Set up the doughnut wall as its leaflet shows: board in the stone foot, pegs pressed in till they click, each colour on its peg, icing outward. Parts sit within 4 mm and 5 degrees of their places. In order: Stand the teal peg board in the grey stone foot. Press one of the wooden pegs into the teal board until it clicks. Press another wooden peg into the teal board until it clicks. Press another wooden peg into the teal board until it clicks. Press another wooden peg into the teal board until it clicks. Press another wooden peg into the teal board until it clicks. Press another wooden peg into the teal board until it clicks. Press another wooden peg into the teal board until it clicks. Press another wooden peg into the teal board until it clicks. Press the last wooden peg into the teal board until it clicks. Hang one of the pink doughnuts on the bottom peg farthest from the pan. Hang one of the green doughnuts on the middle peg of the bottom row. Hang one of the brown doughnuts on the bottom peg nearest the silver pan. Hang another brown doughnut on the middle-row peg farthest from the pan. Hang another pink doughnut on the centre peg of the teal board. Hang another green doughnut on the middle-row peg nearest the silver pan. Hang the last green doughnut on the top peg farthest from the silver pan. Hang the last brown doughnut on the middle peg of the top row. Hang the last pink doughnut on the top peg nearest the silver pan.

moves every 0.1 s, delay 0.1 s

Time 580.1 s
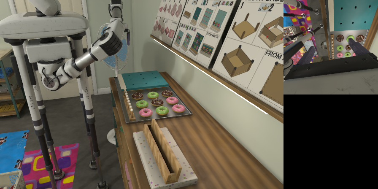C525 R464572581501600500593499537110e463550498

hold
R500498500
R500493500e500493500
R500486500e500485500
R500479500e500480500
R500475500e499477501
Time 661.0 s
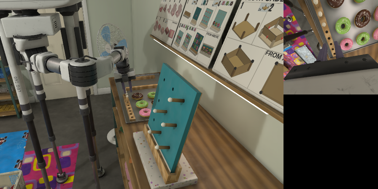C525 R479624524510599508599489513024e447561428

R492515531494495507500
R496509518497497503500
R498504508
hold
hold
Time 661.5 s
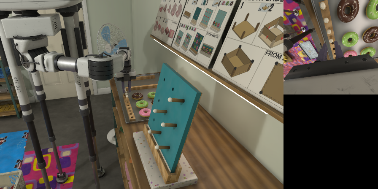C525 R476630536500600500598500521024e460563447

hold
hold
R500501500
R500503500
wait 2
R500501500
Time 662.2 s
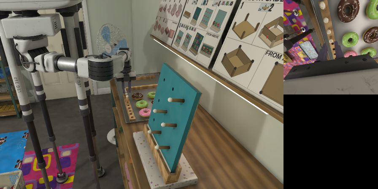C525 R476631536500600500598500521024e459563447

R501506500
R501513501
R501520501
R500524500
R500522500
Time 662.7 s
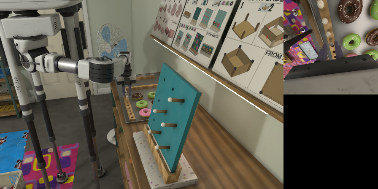C525 R476639536500600500598500521024e460567448

R500518500500500500476
R500510500
hold
hold
hold
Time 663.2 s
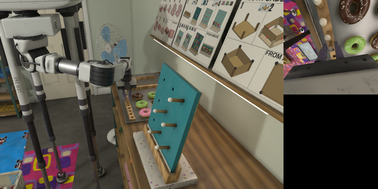C525 R476644536500600500598500521020e460570448

hold
R500499500
R500494500
R500487500
R501476497
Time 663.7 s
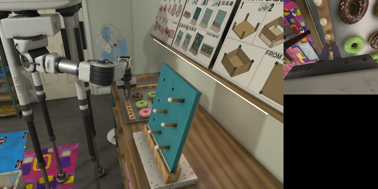C525 R476642536500600500598499521013e460569448

R503466493501501499500
R506460482504504496500
R509458471507507492500
R513460461510509489500e465490445
R515464454513510486500
